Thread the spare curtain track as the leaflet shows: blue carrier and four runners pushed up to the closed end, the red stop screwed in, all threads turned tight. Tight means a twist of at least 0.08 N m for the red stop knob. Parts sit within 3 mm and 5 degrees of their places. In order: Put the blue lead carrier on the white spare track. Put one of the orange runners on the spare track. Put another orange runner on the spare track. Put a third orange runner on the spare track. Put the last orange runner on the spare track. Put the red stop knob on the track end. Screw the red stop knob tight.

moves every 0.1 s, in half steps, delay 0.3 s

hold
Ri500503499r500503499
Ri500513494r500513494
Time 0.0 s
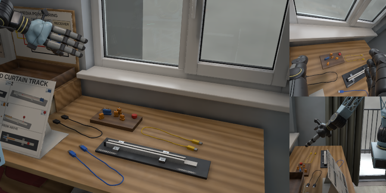C525 R429575528571557541566467433152t500408676i530590678m500590678r470590678e365449423

Ri500520490r500520490
Ri500528482r500528482
Ri500522485r500522485
Ri500515489r500515489
Ri500508494r500508494
hold
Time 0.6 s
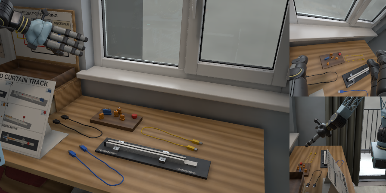C525 R429575528571557541566467433152t500407676i530613666m500590678r470613666e365449423

hold
R507514504507500504500t500504500m500497500
R517534510514498511500t500507500m500493500
R525548513520498517500t500510500m500490500
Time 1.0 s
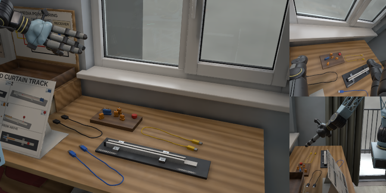C525 R429575528571557541566467433152t500407676i530624658m500590678r470624658e365449423

R522546511521498520500t500511500m500489500
R518540509521498520500t500510499m500490499
R519536507519496519500t500508499m500489499
R516534508515498521500t500507499m500489499
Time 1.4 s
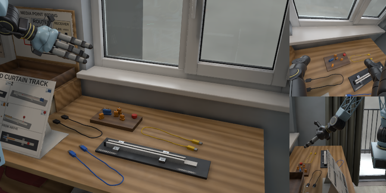C525 R433583530564559549569483430139t500417676i530624658m500580679r470624658e365450430

R515528507513500522500t500506500m500489500e520504517
R513524506508500521500t500507500m500489500e515504514
R510522506506500520500t500507500m500489500e519504511
R513520506506502520500t500508500m500489500e527502509
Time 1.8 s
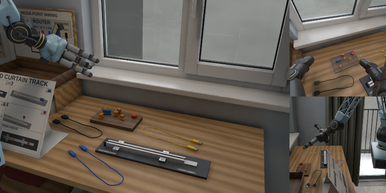C525 R436590532556561556571500429119t500425676i530624658m500568678r470624658e368452434

R513520506506502520500t500509500m500488500
R514524508503504523500t500509500m500488500
R517530510497510528500t500509500m500488500
R518536513492512533500t500509500m500488500
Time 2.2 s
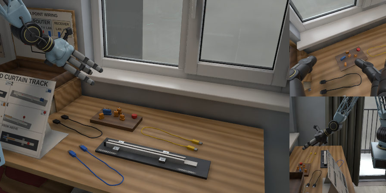C525 R438595533548566559569514429099t500433676i530624658m500555678r470624658e372453437

R520538514491516534500t500509500m500488500e537514527
R526546515483528536500t500509500m500488500
R525554520474536536500t500509500m500488500
R519546523476532525500t500510500m500489500
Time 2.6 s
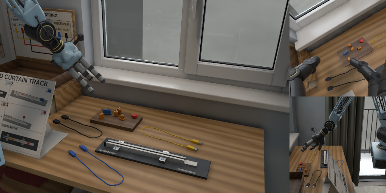C525 R442603536536577552556527422073t500444676i530624658m500539678r470624658e382455442

R516534516481526512500t500512500m500496500
R513526510484522504500t500512500m500496500
R512528512485522502500t500512500m500497500
R512534514485524502500t500512500
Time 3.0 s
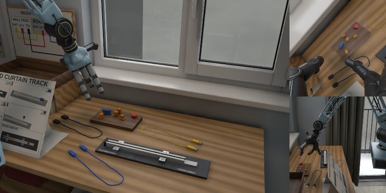C525 R446613539530590530530521407050t500454676i530624658m500527678r470624658e375464460

R517538515482528499500t500512499
R518542516481530496500t500503499m500496499
R517546518483532494500t500501500m500499500
R522550518484530492500t500502500
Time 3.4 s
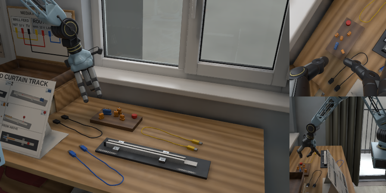C525 R449620541532594513512510401034t500467676i530624658m500524678r470624658e364476475

R522552518484528492500t500504501
R522554518488524493500t500505500
R523550516491518495500t500503499m500496499e501574549
R515534509495508497500t500510497i500498502m500485495r500498502
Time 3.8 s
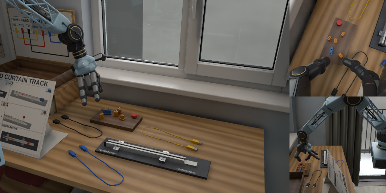C525 R454631545537593493490497401030t500470676i530624658m500523678r470624658e354497492

R507514504498502499500t500502500i500501499m500501500r500501499
R500502500
Rm500509503
Ri500502498r500502498
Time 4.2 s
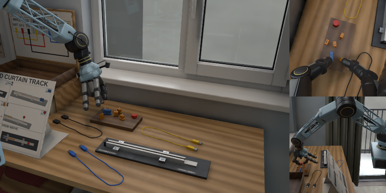C525 R457638547539591486481493402014t500477674i530623659m500515675r470623659e354508499

hold
Rt500499500
R510508506501500510500i500503497r500503497e533498503
R522520513503500525500e575500510
R532526517506500529500e593500509
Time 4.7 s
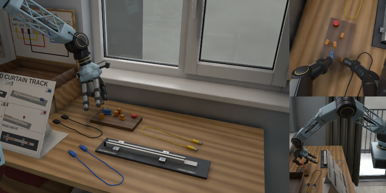C525 R457638547539591486481493402025t500475676i530622659m500523678r470622659e354508499

R529524518506500525500e587500506
R516514512504500516500e559500503
hold
hold
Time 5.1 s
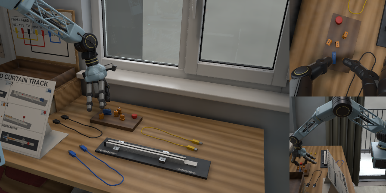C525 R461643550524596488482493402026t500474676i530622659m500523678r470622659e370509501

R501498498
hold
hold
R501528498t500502500i500503498m500498500r500502498
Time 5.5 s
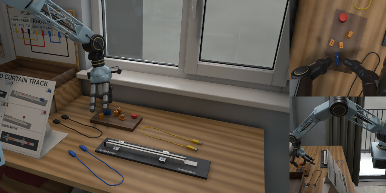C525 R462644551520597489483493402026t500474676i530622659m500523678r470622659e373509501

R501552498500502500500t500505500m500495500
R501550498
R498528499t500505500m500495500r500503497
R498510499t500505500m500495500
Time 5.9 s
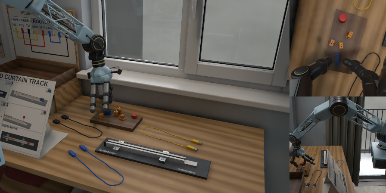C525 R462648550519598489482493402025t500475676i530623658m500523678r470622660e374512503

Rt500505500m500495500
Rt500505500m500495500
R501500498t500505500m500495500
Rt500502499i500499501m500496498
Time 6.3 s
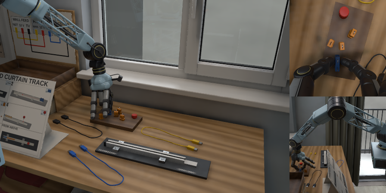C525 R462653550519598489482493402013t500481676i530625657m500517678r470621661e375514504

Rt500505497i500495505m500489495r500501499
R500500500t500509495i500493506m500483492r500497503
Rt500511495i500493506r500493505
R501494498i500492506m500484493r500492506
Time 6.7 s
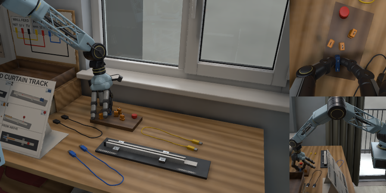C525 R462653550519598489482493402009t500483676i530624657m500515678r470621661e375514504

R505464496i500492506r500492505
R513434487500496500500i500492506r500492505
R539438458500478500500i500492505r500492505
R567466428500460500500i500492505r500492505
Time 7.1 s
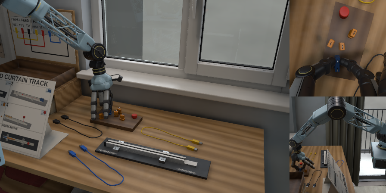C525 R463653550519598489482493402007t500484675i530617663m500513677r470614666e375514504

R576488420500446500500i500493504r500492505
R568496426500440500500i500493504
R557498436500440500500
R552498445500444500500i500495503
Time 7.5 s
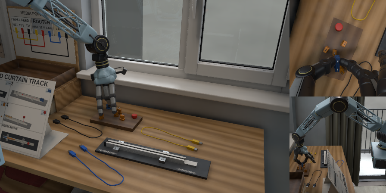C525 R473642540521598494502493400007t500484675i530606671m500513677r470604672e385499495

R545498452500448500500
R540498457500450500500
R540498457500450500500e573472444
R540498457500450500500e566478449
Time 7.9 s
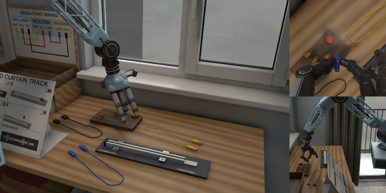C525 R485642527522598503544493411007t500484675i530600674m500513677r470599675e404488483

R537500457500450500500e564482452
R539498458502450501500e562486451
R539500458502448501500e563490449
R539500458500448500500e560494450
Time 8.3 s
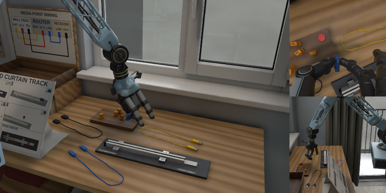C525 R493642518520598510574492433007t500484675i530599675m500513677r470599675e418484472

R539498458500448500500e557496452
R539500458500446500500e557500452
R541500459502446501500e563502447
R543500456500444500500e569504439
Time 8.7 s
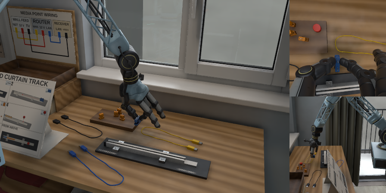C525 R500642511515598516592492462007t500484675i530599675m500513677r470599675e428482465

R547498453500442500500e570506435
R548498452500438500500
R554500446500432500500
R560500438500426500500
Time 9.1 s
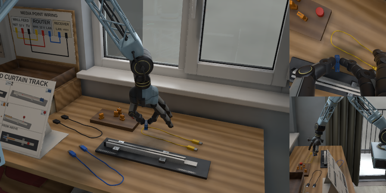C525 R509642502507598521600492501007t500484675i530599675m500513677r470599675e441483454

R569502427501420503500
R577500423501418503500
R583500417500422500500
R585500413500428500500
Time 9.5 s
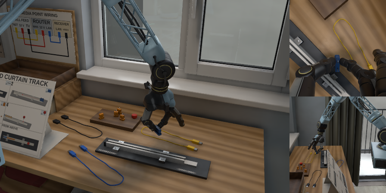C525 R522642489495598521582492556007t500484675i530599675m500513677r470599675e459488436

R583506412500450500500
R580512417500478500500
R562522437
R538530460
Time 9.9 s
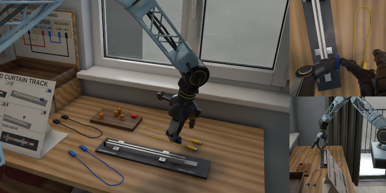C525 R539642471483597515540493591007t500484675i530599675m500513677r470599675e473498423

R519526481
hold
hold
hold
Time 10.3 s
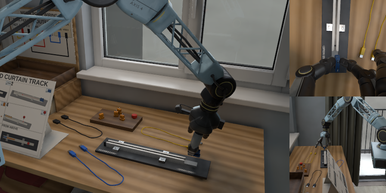C525 R550647459482597514535493593007t500484675i530599675m500513677r470599675e479505419

R490518501
R483534501
R485530502
R492514502
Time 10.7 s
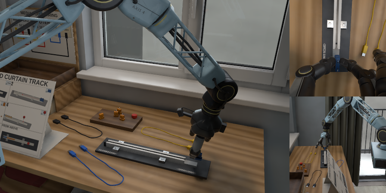C525 R551648459483597514536493593007t500484675i530599675m500513677r470599675e479505419

R492506502
R488504504
R485502505
R482498506
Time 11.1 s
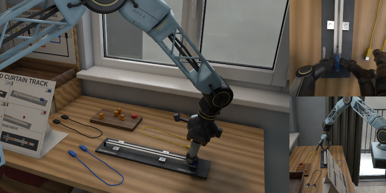C525 R548653459483597514536493593007t500484675i530599675m500513677r470599675e480507419

R476498509
R467498513502500501500e485482510
R454498519
R440498522
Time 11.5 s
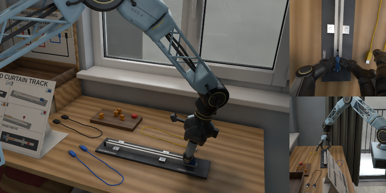C525 R545653460483597514536493593007t500484675i530599675m500513677r470599675e478504420

R424500529
R416498531
R409500534
R409500534
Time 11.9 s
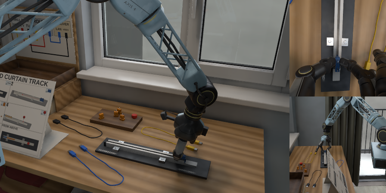C525 R534653464483597515536492593007t500484675i530599675m500513677r470599675e473498423

R409500534
R411498535
R412498533
R410500532
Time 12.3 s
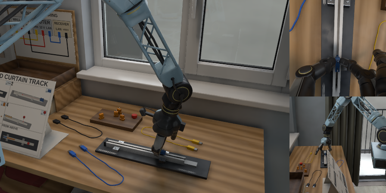C525 R517653470483597515536492593007t500484675i530599675m500513677r470599675e468493426

R409500534
R409500534
R412500533
R415500533
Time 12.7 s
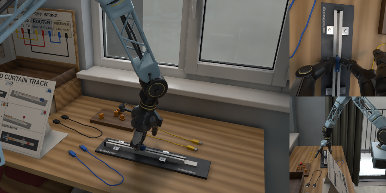C525 R495653478483597515536492593007t500484675i530599675m500513677r470599675e459486431

R431500526
R452500518
R470500510
R482500506
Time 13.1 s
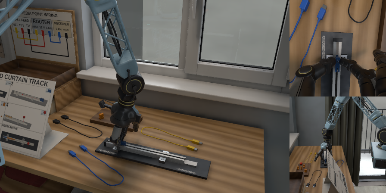C525 R477653485483597515536492593007t500484675i530599675m500513677r470599675e453482436

hold
R496500502
hold
hold
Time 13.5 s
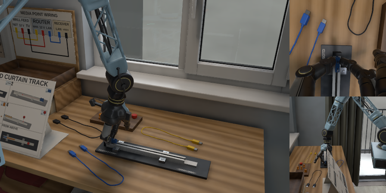C525 R472653487483597515536492593007t500484675i530599675m500513677r470599675e451481437

Rt500505498m500492497
R496498502t500499500m500499500
Rm500501500
R496496502
Rt500499500m500501500
R500494500m500501500
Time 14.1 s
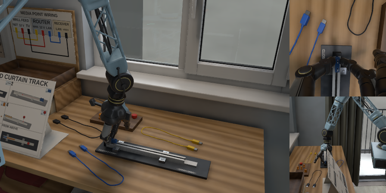C525 R472653487483597515536492593009t500482675i530599675m500514678r470599675e451481437

R501478505t500495500i500502499m500505500r500502499
R502462515t500492500i500514492m500508500r500513492
R508460545501504503500t500493500i500515491r500515491
R514470574501508505500t500496500i500513491r500514491
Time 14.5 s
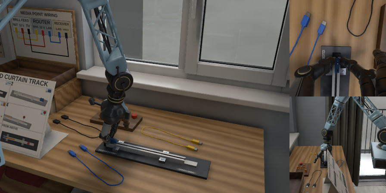C525 R471651488482597515536492593013t500481675i530599675m500516678r470599675e450480437

R520484594503512511500i500507495r500511491e503522537
R520494603505514515500i500513489r500510491e518536539
R520500606507518516500r500509492
R521502604510518515500i500510492r500510491
